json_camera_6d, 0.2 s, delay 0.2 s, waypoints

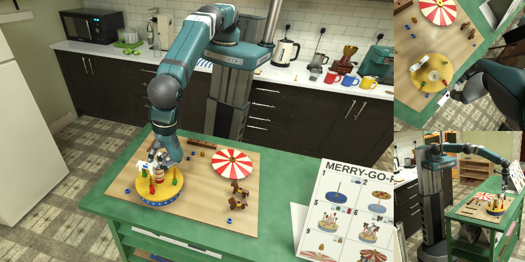R -121 96 602, -65 56 51, 73 66 19, 8, tips 16 30 124, 16 60 125, 7 45 63. Base. Camera 1543, 5 -80 -60
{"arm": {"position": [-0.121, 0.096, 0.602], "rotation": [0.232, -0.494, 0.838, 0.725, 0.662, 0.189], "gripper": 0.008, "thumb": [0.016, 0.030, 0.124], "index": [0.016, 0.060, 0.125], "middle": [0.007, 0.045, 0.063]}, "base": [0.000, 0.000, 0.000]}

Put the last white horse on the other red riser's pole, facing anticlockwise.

{"arm": {"position": [-0.113, 0.112, 0.613], "rotation": [0.234, -0.494, 0.837, 0.725, 0.662, 0.188], "gripper": 0.000, "thumb": [0.017, 0.042, 0.121], "index": [0.018, 0.049, 0.121], "middle": [0.007, 0.045, 0.063]}, "base": [0.001, 0.000, 0.000]}
